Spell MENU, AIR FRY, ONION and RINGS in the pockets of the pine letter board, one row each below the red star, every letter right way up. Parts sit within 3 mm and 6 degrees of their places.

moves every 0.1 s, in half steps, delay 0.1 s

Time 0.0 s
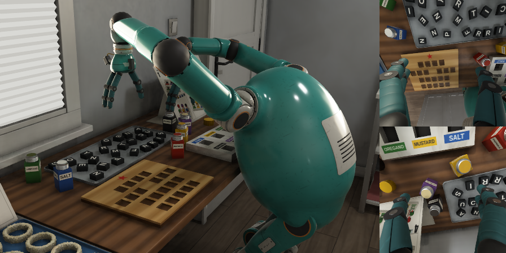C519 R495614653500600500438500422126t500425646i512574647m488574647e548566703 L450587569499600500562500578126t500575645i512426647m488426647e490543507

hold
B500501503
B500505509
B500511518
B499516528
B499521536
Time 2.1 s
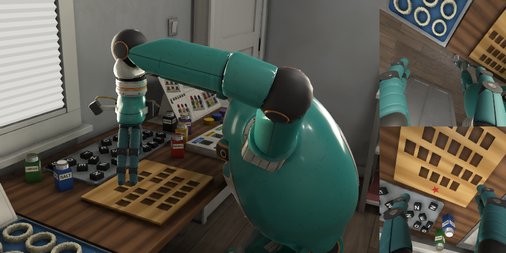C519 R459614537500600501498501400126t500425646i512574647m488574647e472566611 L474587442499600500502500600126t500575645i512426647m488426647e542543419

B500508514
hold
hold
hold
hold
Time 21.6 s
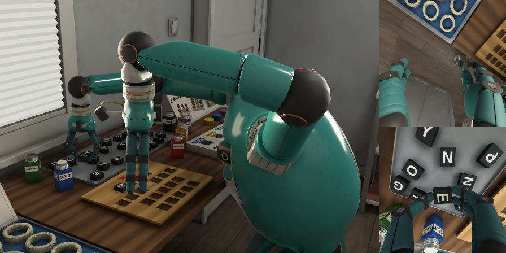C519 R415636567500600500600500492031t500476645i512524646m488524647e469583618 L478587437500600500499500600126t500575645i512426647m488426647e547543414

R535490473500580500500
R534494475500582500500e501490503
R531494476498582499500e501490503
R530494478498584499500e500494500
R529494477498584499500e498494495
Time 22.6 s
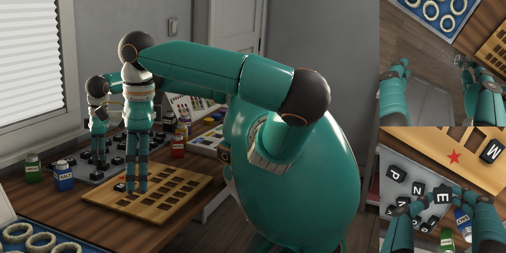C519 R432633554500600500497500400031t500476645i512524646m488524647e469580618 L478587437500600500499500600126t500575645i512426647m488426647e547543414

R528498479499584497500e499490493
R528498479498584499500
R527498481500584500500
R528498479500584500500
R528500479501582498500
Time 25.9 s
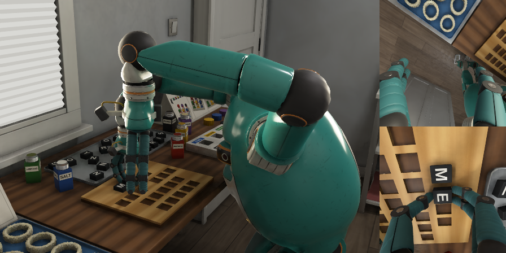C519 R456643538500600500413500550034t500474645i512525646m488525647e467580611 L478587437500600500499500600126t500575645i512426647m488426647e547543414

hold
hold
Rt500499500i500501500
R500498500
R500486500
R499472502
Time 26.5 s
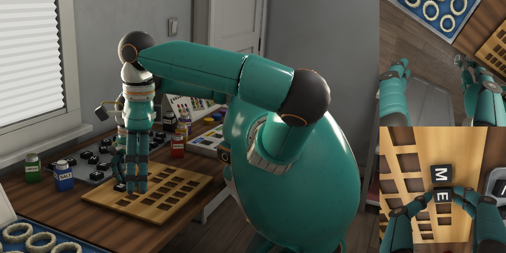C519 R456642538500600500413500550041t500471645i512528647m488528647e467580611 L478587437500600500499500600126t500575645i512426647m488426647e547543414

R499464508
R496462522
R491472555500504500500
R487482585500506500500
R484488610500508500500e535490596
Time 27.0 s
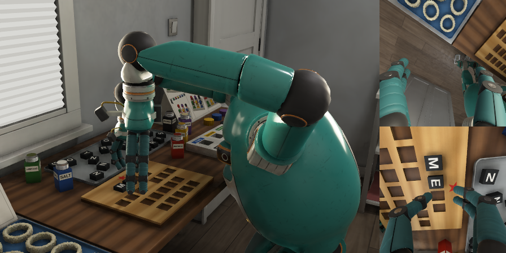C519 R455634543500600500414500551041t500470645i512528647m488528647e469576617 L478587436500600500499500600126t500575645i512426647m488426647e547543414

R481488624501510498500e546484600
R480490630503512499500
R480492630502512501500
R480496630500512500500
R480496630501512498500
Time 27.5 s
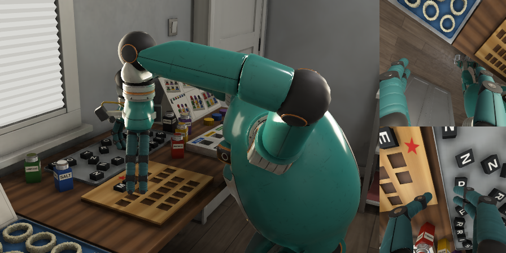C519 R450631580499600500420500560041t500470645i512529647m488528647e482574643 L478587436500600500499500600126t500575645i512426647m488426647e547543414

R479498632503512499500
R479500632502514501500
R481504628500514500500e563490547
R478504629500512500500
R478506631502512501500
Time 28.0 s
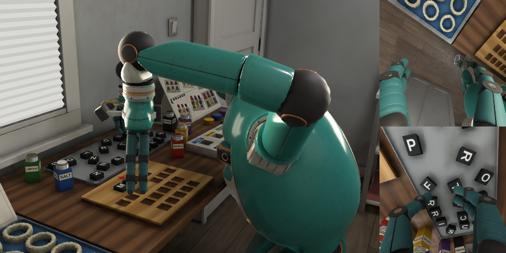C519 R445631612500600500427500568041t500470645i512529647m488528647e500573661 L478587437500600500499500600126t500575645i512426647m488426647e547543414

R480506630502510501500
R482510620502508501500
R484512604502508501500
R490520574
R494528541
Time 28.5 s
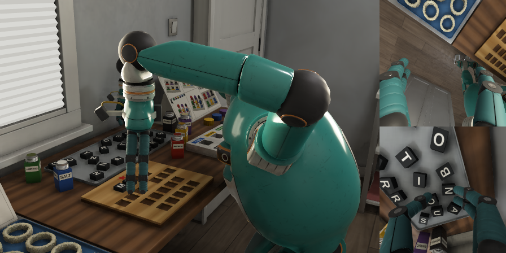C519 R440634647500600500434500575041t500470645i512529647m488528647e510573668 L478587437500600500499500600126t500575645i512426647m488426647e547544414

R497528518
R499520504
R500512500500502500500
hold
hold
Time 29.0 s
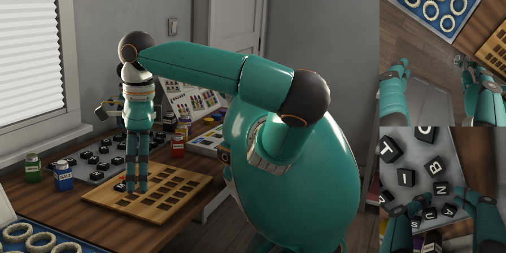C519 R439639650500600500434500575041t500470645i512529647m488528647e511575668 L478587437500600500499500600126t500575645i512426647m488426647e547544414

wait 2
R498508495
R497518490500498500500
R499524491
R501522496e496500499
R502518501t500504499i500497499m500497499e496498499
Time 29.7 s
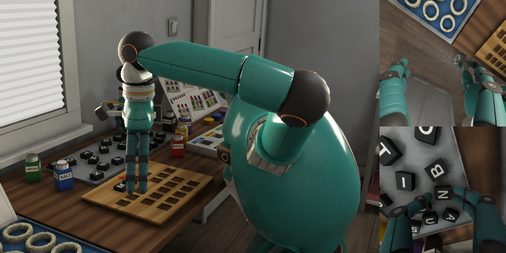C519 R439643649500600500434500575041t500470645i512529647m488528647e510576668 L478587437500600500499500600126t500575645i512426647m488426647e547544414

R500512500t500503500i500497500m500497500
R500508500t500505500i500495500m500495500
hold
Rt500504500i500496500m500496500
Rt500502500i500499500m500499500
Rt500506498i500496499m500496499
Rt500510497i500493498m500493498
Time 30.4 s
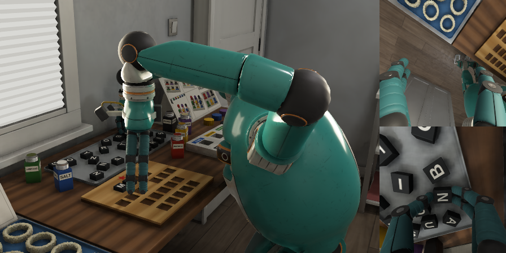C519 R439645649500600500434500575033t500474646i512525647m488525647e510576668 L478587437500600500499500600126t500575645i512426647m488426647e547543414

Rt500511497i500492498m500492498
R500498500t500511497i500491498m500491498
R500484500
R500468500
R501460492
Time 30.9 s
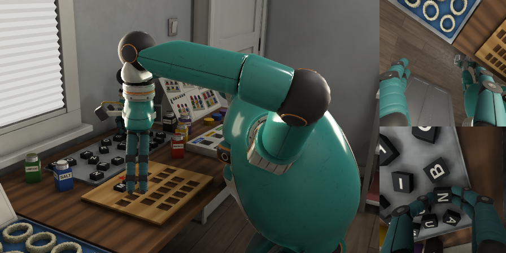C519 R439644649500600500434500575031t500476645i512524646m488524647e510575668 L478587437500600500499500600126t500575645i512426647m488426647e547543414

R503456475500498500500
R510466444500496500500
R519478411500494500500
R523484384500490500500
R527484369500488500500e462494476
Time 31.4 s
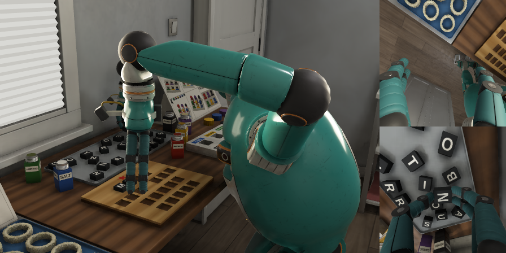C519 R441635640500600500432500574031t500476645i512524647m488524647e509573667 L478587437500600500499500600126t500575645i512426647m488426647e547543414

R527486362498488499500e454496471
R529488363498486499500e444502462
R529492363499486497500e435504452
R528494360498486499500e429502441
R528498360498484499500e427502430
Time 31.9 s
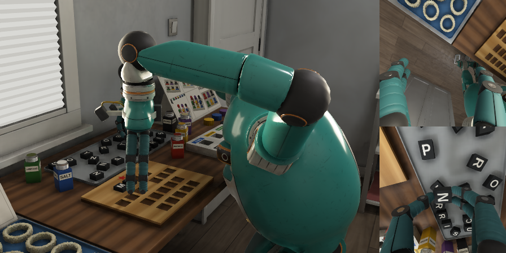C519 R448631605500600501424499565031t500476645i512524647m488524647e496573658 L478587437500600500499500600126t500575645i512426647m488426647e547543414

R528500365500484500500e427504419
R529502363500486500500e430504412
R528504365498488499500e435502399
R526508370498490499500
R524512387498492499500
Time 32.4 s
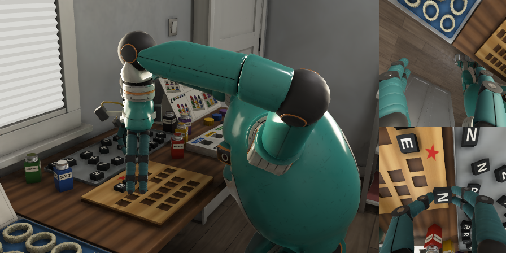C519 R456631564500600501415500553031t500476645i512524647m488524647e476574635 L478587437500600499499501600126t500575645i512426647m488426647e547543414

R517520421498494499500
R510526454
R505528483
R501522496499498502500
R500514500
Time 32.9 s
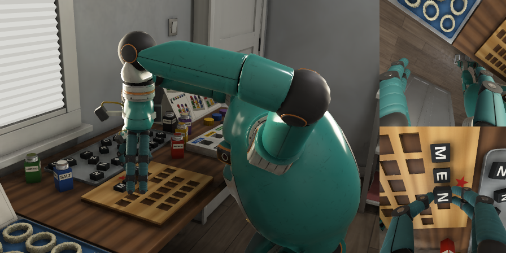C519 R460636545500600500413500549031t500476645i512524647m488524647e469577618 L478587436500600500499500600126t500575645i512426647m488426647e547543414

hold
hold
hold
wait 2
R502506505
R505512509
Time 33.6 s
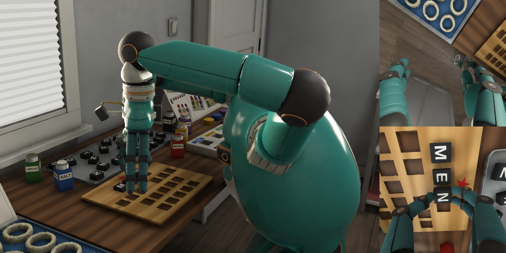C519 R460639545500600500413500549031t500476645i512524647m488524647e469578618 L478587437500600500499500600126t500575645i512426647m488426647e547543414

R505516509
R504516506
R501514503
R498510499t500508498i500493498m500493498
Rt500503499i500498499m500498499
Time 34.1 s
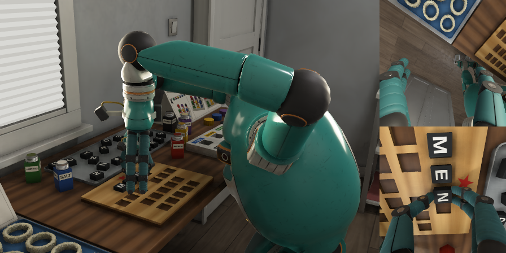C519 R461643547500600500413499549031t500476645i512524647m488524647e469580620 L478587437500600500499500600126t500575645i512426647m488426647e547543414

Rt500499500i500501500m500501500
Rt500498500i500502500m500502500
R500498500t500497500i500503500m500503500
Rt500497500i500503500m500504500
Rm500503500
hold
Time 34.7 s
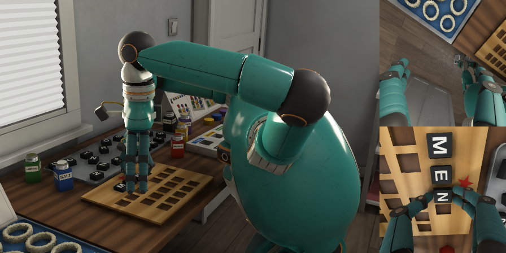C519 R461643547500600500413500549039t500472645i512528647m488528647e469580620 L478587437500600500499500600126t500575645i512426647m488426647e547543414

Rt500499500
R500498500
R500484500
R501468503
R500462511500502500500
R500464528e512474524
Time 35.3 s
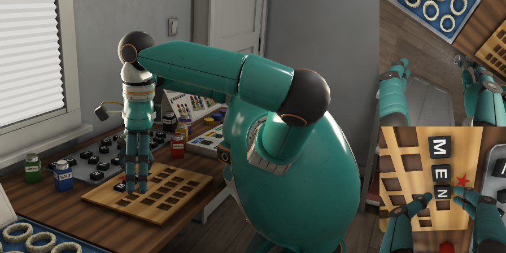C519 R461638547500600500413500549041t500471645i512528647m488529647e470579620 L478587436500600500499500600126t500575645i512426647m488426647e547543414

R498474564500502500500e527478562
R498482601500504500500e543488593
R498486624501504498500e559490610
R498490635501504498500e574490612
R497490637500506500500e586490608
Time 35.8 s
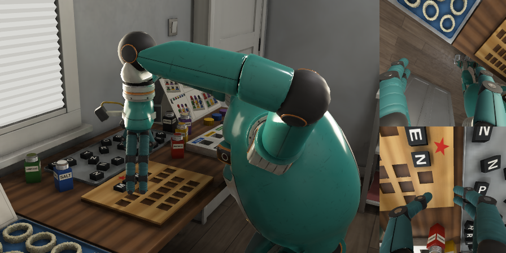C519 R461632571500600500414500552041t500471645i512528647m488529647e479574639 L478587437500600500499500600126t500575645i512426647m488426647e547543414

R498494639500508500500e598488600
R497496641501508498500
R497500641503506499500
R498502639503506499500
R496502639502506501500
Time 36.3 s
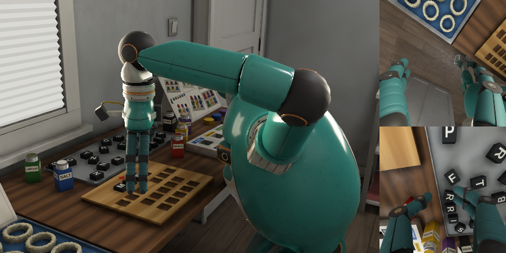C519 R460631609500600500418500557041t500471645i512528647m488529647e505571664 L478587437500600500499500600126t500575645i512426647m488426647e547543414

R496504639502506501500
R498508639502506501500
R499512631500506500500
R498514618
R498520585502502501500
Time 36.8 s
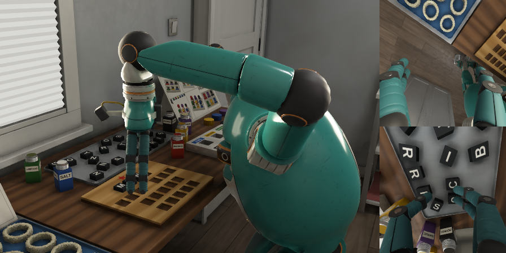C519 R460633645500600499421500561041t500471645i512528647m488529647e527568673 L478587437500600500499500600126t500575645i512426647m488426647e547543414

R500526554
R499526523
R500522504
R500514500
hold
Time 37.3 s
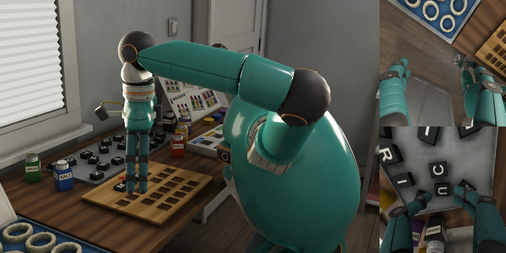C519 R460639655500600500421500562041t500471645i512528647m488529647e531568674 L478587437500600500499500600126t500575645i512426647m488426647e547543414

R498502499
hold
hold
hold
R501512496500502500500
R502524494
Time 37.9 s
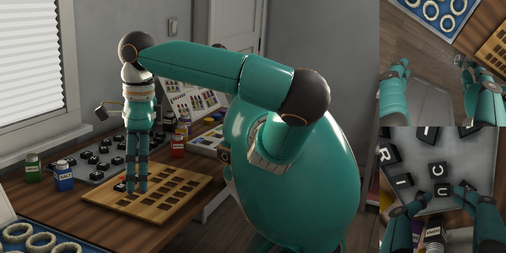C519 R460640655500600500421500562041t500471645i512528647m488529647e530568674 L478587437500600500499500600126t500575645i512426647m488426647e547543414

R502528494501502498500t500504499i500497499m500497499
R501524498t500503500i500497500m500497500
R498514499t500505500i500495500m500495500
R500506500t500504500
Rt500504500i500495500m500496500
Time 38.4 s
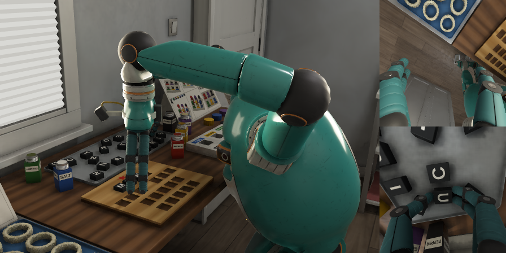C519 R460645654500600500422500563035t500474645i512526646m488526646e529569674 L478587437500600500499500600126t500575645i512426647m488426647e547543414

Rt500502500i500499500m500499500
Rt500506499i500496499m500496499
Rt500510497i500493498m500493498
Rt500511497i500492498m500492498
R500498500t500511497i500491498m500491498
R500486500
R498470499m500491498
R499458493
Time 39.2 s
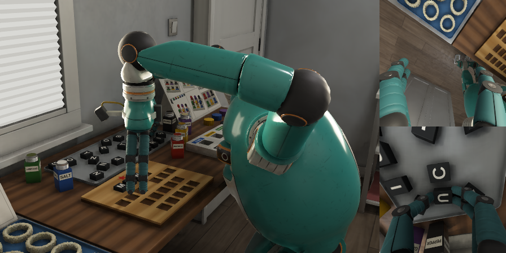C519 R460645654501600500422500563031t500476645i512524647m488525646e529569674 L478587437500600500499500600126t500575645i512426647m488426647e547543414

R501454481
R503466449500498500500
R503476417500496500500
R504482387500496500500
R506484371498494499500e446504485
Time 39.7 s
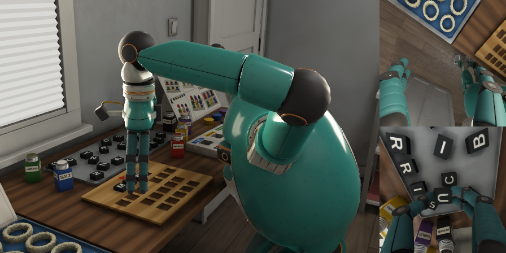C519 R460635644500600501421500562031t500476645i512524647m488524646e528568673 L478587437500600500499500600126t500575645i512426647m488426647e547543414

R507486365498492499500
R507486365500492500500
R508492363498494499500
R509494366498494499500
R509496366498492499500e404508438
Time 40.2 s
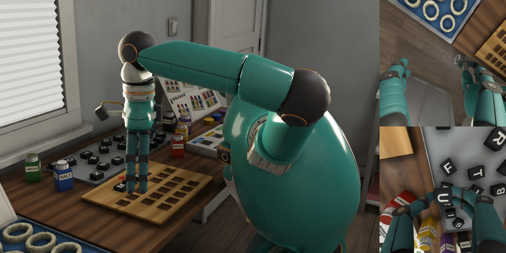C519 R462631611500600501418499557031t500476645i512524647m488524646e508571666 L478587437500600499499501600126t500575645i512426647m488426647e547543414

R507498365498492499500e404504423
R508502363498494499500e404508407
R509506366500494500500e412506398
R507506380500494500500
R506508395
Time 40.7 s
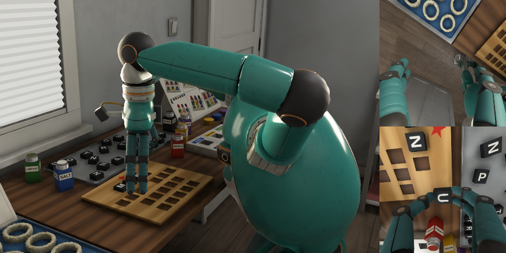C519 R464631575501600501415500552031t500476645i512524647m488524646e482573643 L478587437500600499499501600126t500575645i512426647m488426647e547543414

R506522427498498499500
R503528460497498501500
R502528486
R500522496
R500512500
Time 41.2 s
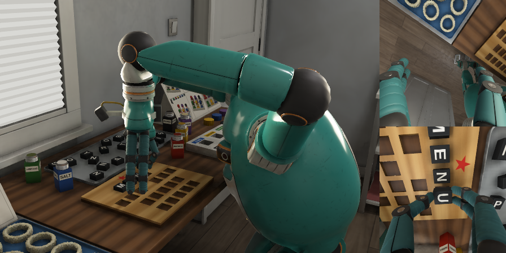C519 R465637554500600500413500550031t500476645i512524647m488524646e473576627 L478587437500600500499500600126t500575645i512426647m488426647e547543414

hold
hold
R500500500
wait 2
R503508503500502500500
R505516509
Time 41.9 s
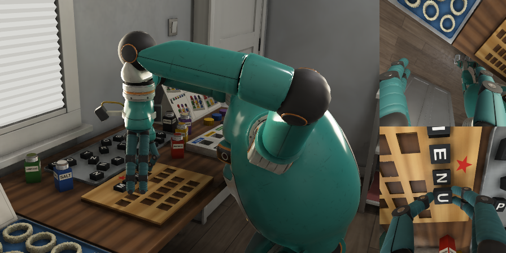C519 R465638554500600500413500549031t500476645i512524647m488524646e473577628 L478587437500600500499500600126t500575645i512426647m488426647e547543414

R505518509500502500500
R504516506
R503514503
R500510500t500508497i500493498m500493498
R498504499t500503499i500498499m500498499
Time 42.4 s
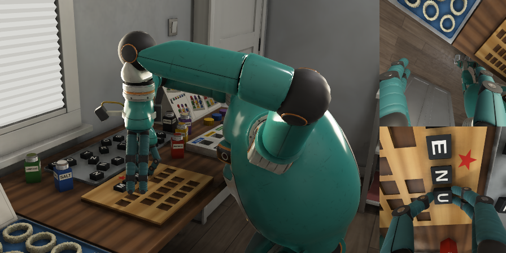C519 R466642555500600500414500551031t500476645i512524647m488524646e473580629 L478587437500600500499500600126t500575645i512426647m488426647e547543414

R498500499t500499500i500501500m500501500
R500498500t500498500i500503500m500503500
Rt500497500i500504500m500504500
Rt500497500
Rt500497500
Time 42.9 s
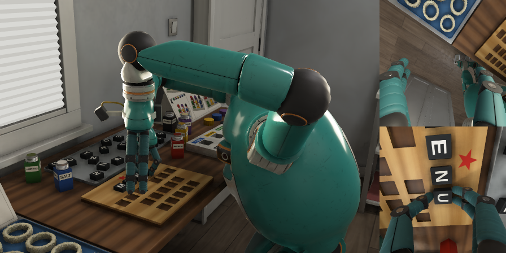C519 R466643555500600500414500551036t500473646i512526647m488527646e473580629 L478587437500600500499500600126t500575645i512426647m488426647e547543414

hold
hold
R500484500
R499468502
R496462511500498500500
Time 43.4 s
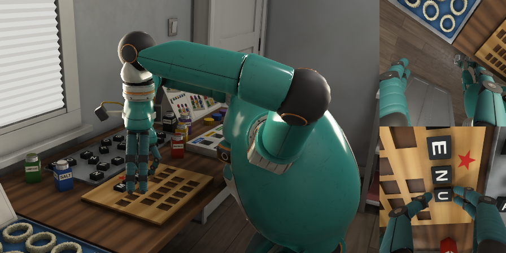C519 R466640555500600500414500551041t500470646i512528646m488529646e473579629 L478587437500600500499500600126t500575645i512426647m488426647e547543414

R491464529500492500500
R484472562500480500500
R475480595500468500500
R468486618500456500500e563492590
R464490628500446500500e574486590
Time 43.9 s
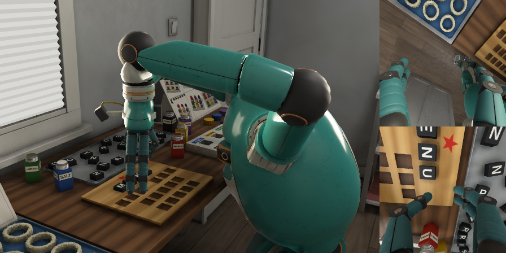C519 R462633571500600500406500534041t500470646i512528646m488529646e480575641 L478587437500600500499500600126t500575645i512426647m488426647e547543414

R463492634502440501500
R464496632502438501500
R463502634502438501500
R463508634502440501500
R465510624502448501500
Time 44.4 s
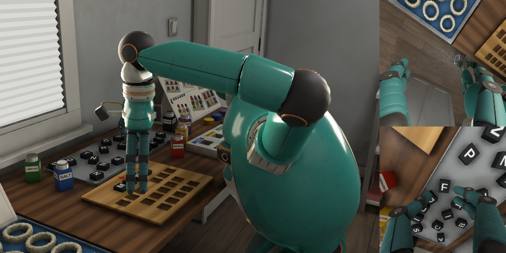C519 R452632608500600500402500480041t500470646i512528646m488529646e500574662 L478587437500600500499500600126t500575645i512426647m488426647e547543414

R468514612502456501500
R478522582502470501500
R486528550502484501500
R494526521
R498522506500498500500
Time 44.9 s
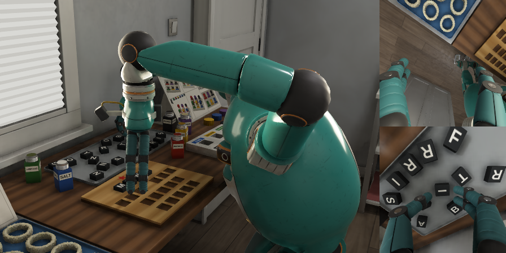C519 R446637630500600500412500453041t500470646i512528646m488529646e510575668 L478587437500600500499500600126t500575645i512426647m488426647e547543414

R500514500
hold
hold
R501500498
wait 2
R502512501
R504526500t500502500i500498500m500498500
